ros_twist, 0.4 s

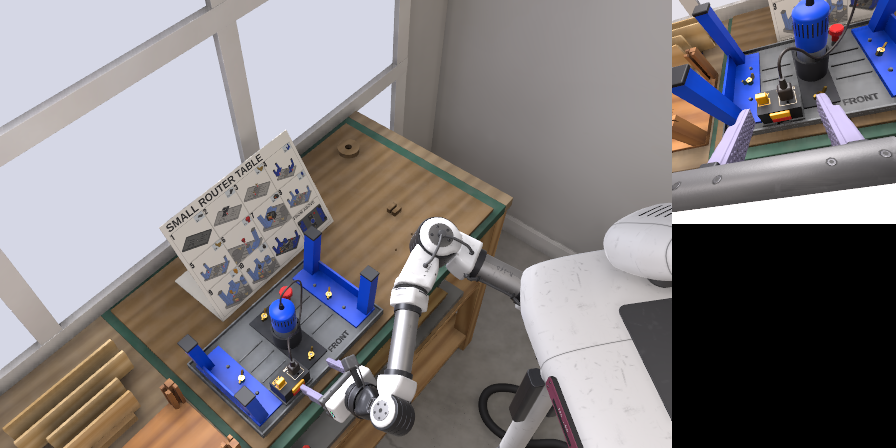R 262 562 154, 66 56 -50, 64 -76 1, 70. Base. Camera -319 560 1392, 62 -6 -78, -14 -99 -4

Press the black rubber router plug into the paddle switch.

finished: true
